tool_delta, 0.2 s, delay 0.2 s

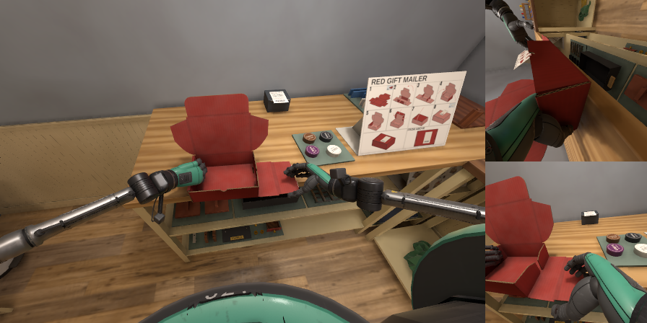R 157 485 339, -70 71 6, 4 -5 100, 70, tips 15 4 124, 21 89 125, 4 89 125, -13 90 122, -28 92 108. L -174 518 409, -14 59 79, -99 -6 -13, 3, tips 15 -38 123, 21 -57 123, 4 -56 125, -12 -55 122, -28 -57 109. Base. Head -9 47. Camera 547, 0 75 67, 100 0 0

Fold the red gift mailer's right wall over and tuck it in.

R484487494488514514500t500501500i500501500m500500500r500500500l500500500 L506502507500496500497t506463478i499514494m501513494r501506498l500500500 B500500500
